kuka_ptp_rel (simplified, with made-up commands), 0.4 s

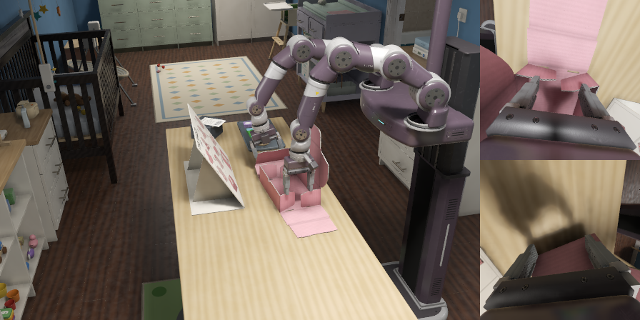R joints 0 74 -4 78 2 46 -91, 495 -186 65, -24 3 -97, -97 1 24, 93. L joints -10 52 15 94 -1 18 -74, 461 116 81, 2 0 -100, 100 7 2, 77. Torso joints 846. Base. Camera 874 1510 961, -13 -88 -47, -98 17 -4

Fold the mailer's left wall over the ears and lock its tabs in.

R: PTP_REL {A1 -1.80, A2 -2.62, A3 0.28, A4 2.07, A5 4.88, A6 0.81, A7 7.53}
R: GRIP(93.6)
L: PTP_REL {A1 0.10, A2 0.31, A3 -0.06, A4 -0.30, A5 0.12, A6 0.07, A7 -0.21}
L: GRIP(77.1)
